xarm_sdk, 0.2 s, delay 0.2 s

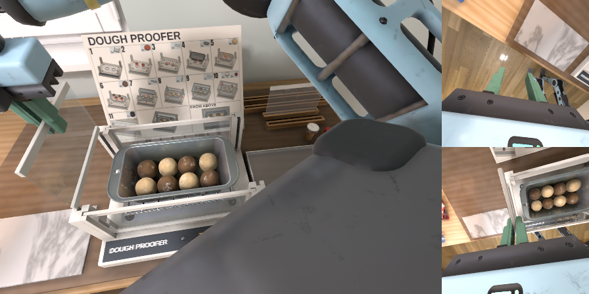R 491 40 284, 11 -5 -99, -45 -89 -1, 5. L 432 409 213, 9 -2 -100, -17 -99 0, 45. Base. Head -36 52. Camera 165 -44 505, 50 -36 -79, -58 -81 0
right.set_servo_cartesian([490.5, 39.8, 283.7, -179.6, -7.0, -26.9])
right.set_gripper_position(42)
left.set_servo_cartesian([431.8, 409.2, 212.9, 179.7, -5.1, -9.8])
left.set_gripper_position(346)
base.move(0.0, 0.0, 0.0)
head.move(-35.7, 52.2)

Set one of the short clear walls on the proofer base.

right.set_servo_cartesian([489.8, 37.0, 276.8, -180.0, -8.7, -26.9])
right.set_gripper_position(3)
left.set_servo_cartesian([431.7, 409.3, 212.9, 179.7, -5.1, -9.8])
base.move(0.0, -0.1, 0.0)
head.move(-35.5, 52.2)
